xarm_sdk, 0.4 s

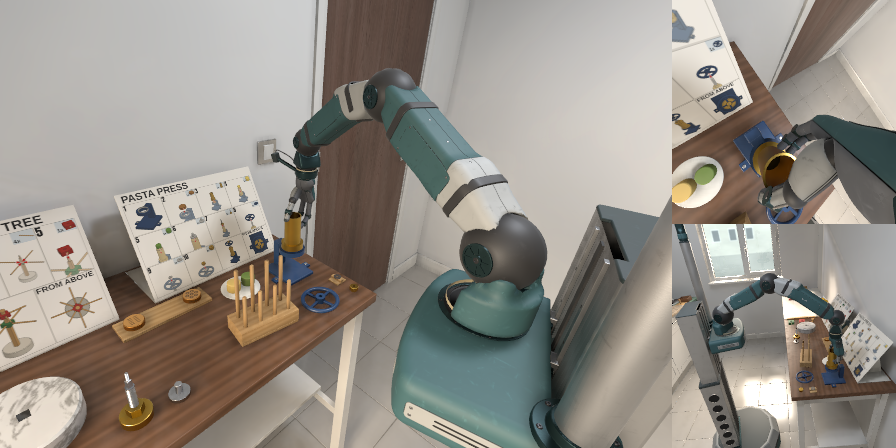R 607 -277 1045, 1 60 -80, 0 -80 -60, 58, tips 16 9 124, 24 81 125, 6 83 125. Base. Camera 78 519 1528, 39 -80 -45, -88 -47 8
arm.set_servo_cartesian([606.6, -277.1, 1045.1, -143.3, -0.5, -0.6])
arm.set_gripper_position(514)
arm.move_thumb(15.6, 8.7, 124.5)
arm.move_index(24.2, 80.6, 125.2)
arm.move_middle(6.0, 82.9, 125.0)
base.move(0.0, 0.0, 0.0)

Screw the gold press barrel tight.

arm.set_servo_cartesian([603.2, -275.8, 1045.0, -142.8, 0.0, -50.7])
arm.set_gripper_position(384)
arm.move_thumb(15.8, 28.4, 122.5)
arm.move_index(23.2, 73.2, 124.9)
arm.move_middle(5.8, 72.4, 123.2)
base.move(0.2, 0.0, 0.0)
